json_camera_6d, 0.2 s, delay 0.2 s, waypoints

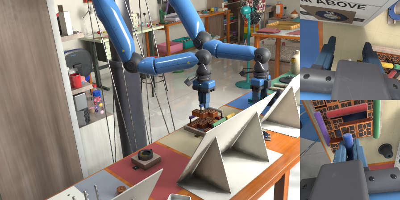R 252 22 1455, 9 93 36, 66 22 -72, 15. L 522 6 1489, 9 92 37, -74 31 -59, 56. Base. Camera 1501, -10 -93 -37
{"right": {"position": [0.252, 0.022, 1.455], "rotation": [0.747, -0.307, 0.590, 0.658, 0.218, -0.721], "gripper": 0.015}, "left": {"position": [0.522, 0.006, 1.489], "rotation": [0.662, 0.223, -0.716, -0.744, 0.311, -0.591], "gripper": 0.056}, "base": [0.000, 0.000, 0.000]}

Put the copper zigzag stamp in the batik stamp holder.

{"right": {"position": [0.254, 0.056, 1.467], "rotation": [0.749, -0.304, 0.588, 0.656, 0.219, -0.722], "gripper": 0.000}, "left": {"position": [0.522, 0.007, 1.488], "rotation": [0.661, 0.218, -0.718, -0.744, 0.312, -0.590], "gripper": 0.056}, "base": [0.000, 0.000, -0.001]}
